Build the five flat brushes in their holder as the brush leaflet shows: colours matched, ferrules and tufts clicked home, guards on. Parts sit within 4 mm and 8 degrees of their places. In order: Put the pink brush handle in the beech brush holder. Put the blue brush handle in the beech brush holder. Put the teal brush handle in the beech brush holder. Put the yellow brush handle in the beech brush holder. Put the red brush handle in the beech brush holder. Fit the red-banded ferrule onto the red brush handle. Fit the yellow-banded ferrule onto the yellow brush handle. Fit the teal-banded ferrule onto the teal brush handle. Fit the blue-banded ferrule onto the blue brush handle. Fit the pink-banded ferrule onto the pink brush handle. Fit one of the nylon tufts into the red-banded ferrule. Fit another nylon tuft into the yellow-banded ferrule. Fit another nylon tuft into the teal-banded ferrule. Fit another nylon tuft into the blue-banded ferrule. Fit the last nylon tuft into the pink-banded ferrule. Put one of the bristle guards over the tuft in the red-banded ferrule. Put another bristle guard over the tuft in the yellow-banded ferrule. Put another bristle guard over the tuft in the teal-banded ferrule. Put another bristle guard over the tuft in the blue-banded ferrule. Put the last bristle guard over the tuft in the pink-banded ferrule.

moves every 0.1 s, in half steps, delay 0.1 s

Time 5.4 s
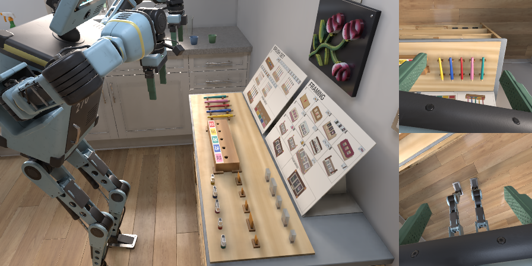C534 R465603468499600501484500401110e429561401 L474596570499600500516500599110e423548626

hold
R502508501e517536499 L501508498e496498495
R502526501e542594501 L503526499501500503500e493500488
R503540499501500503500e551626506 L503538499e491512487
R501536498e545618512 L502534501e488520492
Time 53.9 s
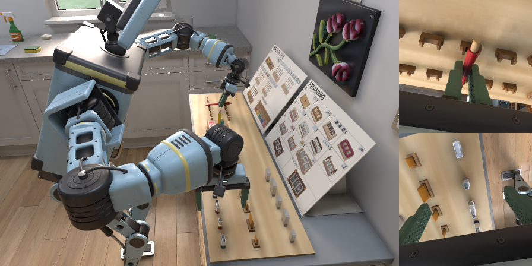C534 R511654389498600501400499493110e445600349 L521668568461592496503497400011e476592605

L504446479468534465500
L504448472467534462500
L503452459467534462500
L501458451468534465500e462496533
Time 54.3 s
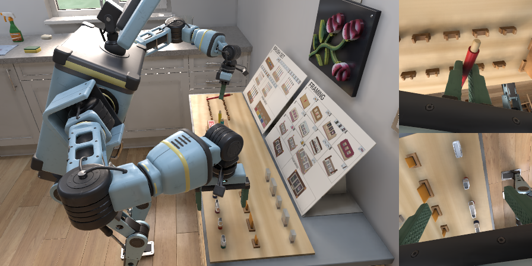C534 R511654389498600501400499493110e445600349 L522657562484597480475477406011e466590615

L498464444466534464500
L496470440466534464500
L495478437467534462500
L495482435467536462500
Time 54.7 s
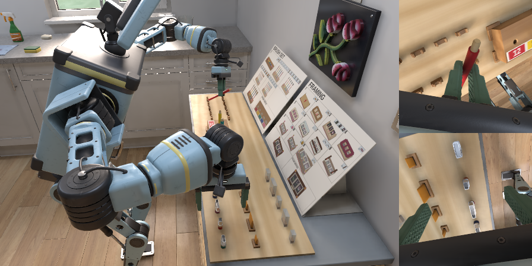C534 R511654389498600501400499493110e445600349 L521649549502591458443467425011e459592621

L493488434466536464500
L491492432466534464500
L491494432466534464500
L491494432466534464500
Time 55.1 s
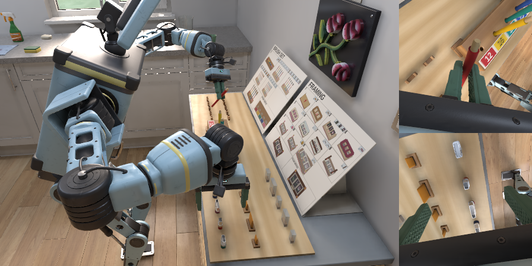C534 R511654389498600501400499493110e445600349 L520647534512575435417471452011e457600624

L488496433466534464500e503544499
L486496436469534463500
L488496445473530468500
L490498456477524473500
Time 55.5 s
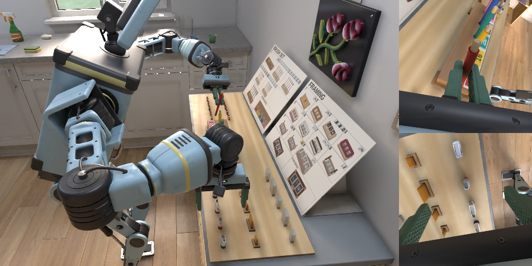C534 R511654389498600501400499493110e445600349 L517645520510554416403488481011e459611622

L495498468481518481500
L496498481489512488500
L497498491
hold
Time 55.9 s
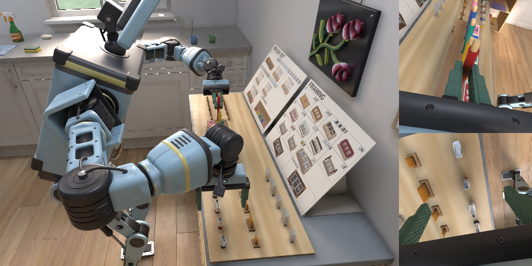C534 R511654389498600501400499493110e445600349 L516645514506542410400499493011e460617620

L500502500500500500500
L500502500
L500502500
L498508499
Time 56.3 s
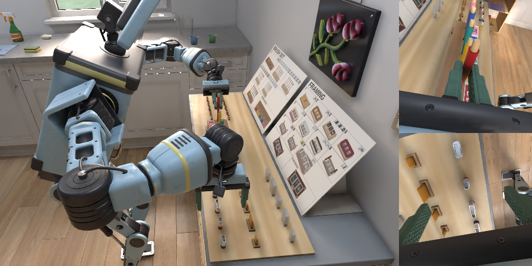C534 R511654389498600501400499493110e445600349 L516645514506542410400499493011e460617620

L498518499
L500524500
L500526500
L500532500
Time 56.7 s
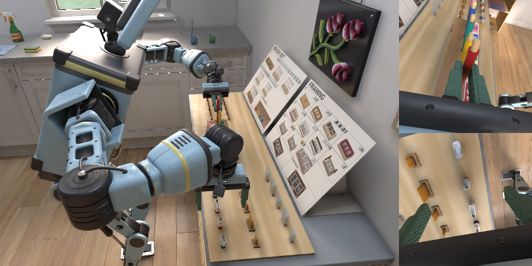C534 R511654389498600501400499493110e445600349 L516649514506542410400499493011e460619620

L500536500
L500530500
L500518500
L500508500
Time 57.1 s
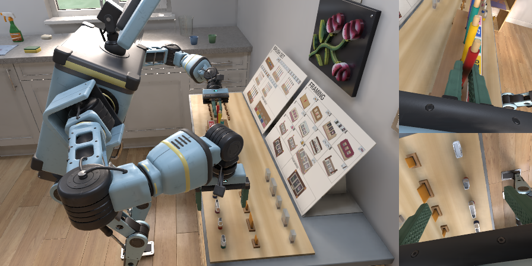C534 R511654389498600501400499493110e445600349 L516656514506542410400499493011e460623619

hold
hold
L500500500500500500525
hold
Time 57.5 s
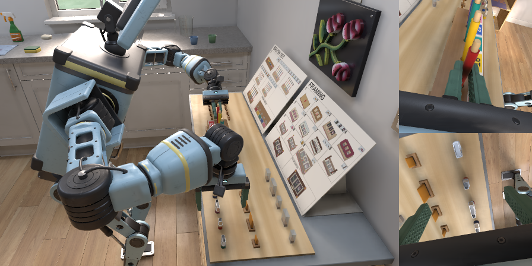C534 R511654389498600501400499493110e445600349 L516656513506542410400499493013e460623619

hold
hold
L500498504
L499490521
